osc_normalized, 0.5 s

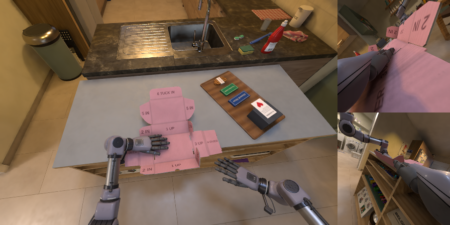R 308 -284 805, 11 55 -83, 53 67 52, 29, tips 55 104 74, 30 143 97, 5 153 102, -20 145 98, -44 123 85. L 458 91 791, 10 -36 -93, -11 92 -37, 31, tips 56 -104 75, 30 -145 95, 5 -155 100, -20 -144 97, -44 -119 89. Base. Head 0 58. Camera 230 -1 1551, 53 0 -85, 0 -100 0

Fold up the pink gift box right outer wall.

[0.175, 0.172, -0.356, 0.019, -0.397, -0.261, 0.38, 0.000, 0.000, 0.000, 0.000, 0.000, 0.000, 0.000, 0.000, 0.000, 0.000, 0.000, 0.000, 0.000, 0.000, 0.000, 0.000, 0.000, 0.000, 0.000, 0.000, 0.000, 0.67, 0.000, 0.000, 0.000, 0.000, 0.000, 0.000, 0.000, 0.000, 0.000, 0.000, 0.000, 0.000, 0.000, 0.000, 0.000, 0.000, 0.000, 0.000, 0.000, 0.000]
